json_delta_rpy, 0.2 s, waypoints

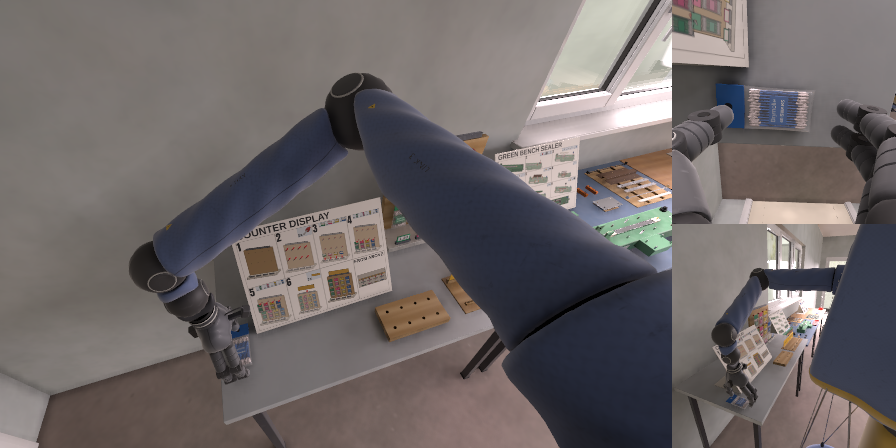R 481 223 827, 3 -12 -99, -97 -23 0, 107, tips 0 -65 176, 15 65 178, -15 64 178. Base. Camera 139 -7 1597, 71 -6 -70, -8 -100 0

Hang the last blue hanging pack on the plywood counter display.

{"arm": {"position": {"x": 0.0, "y": 0.7, "z": 7.6}, "grip": 0.58, "thumb": {"thumb_x": 0.0, "thumb_y": 9.5, "thumb_z": -0.1}, "index": {"index_x": 0.0, "index_y": -11.1, "index_z": 0.0}, "middle": {"middle_x": 0.0, "middle_y": -12.0, "middle_z": 0.0}}, "base": {"forward": 0.1, "left": 0.1, "turn_left": 0.0}}
